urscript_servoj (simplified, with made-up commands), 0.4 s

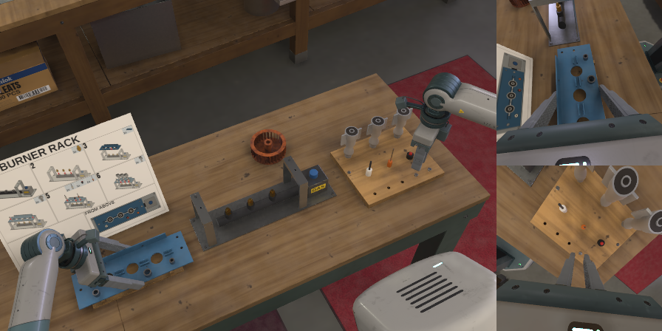R joints 79 67 -80 99 -94 91 -1, 573 -471 86, 0 0 -100, 54 -84 0, 22. L joints 57 53 -56 79 102 -81 108, 646 337 29, 0 -56 -83, -100 0 0, 100. Torso joints 659. Base. Camera -32 235 1162, 58 -21 -78, -41 -91 -6
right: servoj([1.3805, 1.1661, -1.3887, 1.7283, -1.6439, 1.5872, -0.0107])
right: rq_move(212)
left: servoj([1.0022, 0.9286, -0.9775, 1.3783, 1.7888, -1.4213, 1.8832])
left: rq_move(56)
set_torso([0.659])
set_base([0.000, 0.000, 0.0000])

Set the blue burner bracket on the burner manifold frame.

right: servoj([1.3494, 1.1724, -1.3988, 1.7182, -1.6598, 1.5501, -0.1308])
left: servoj([1.0044, 0.9265, -0.9785, 1.3752, 1.7873, -1.4231, 1.8835])
left: rq_move(77)
set_base([0.000, 0.000, -0.0004])
